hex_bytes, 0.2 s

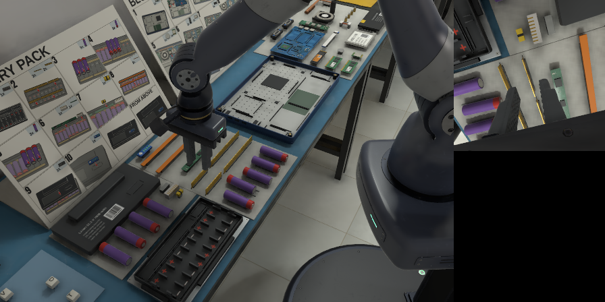R -65 628 659, 0 100 0, -85 0 52, 28. Camera 687, -1 68 74, 100 1 0

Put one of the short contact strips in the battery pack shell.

80680582C800800800E22
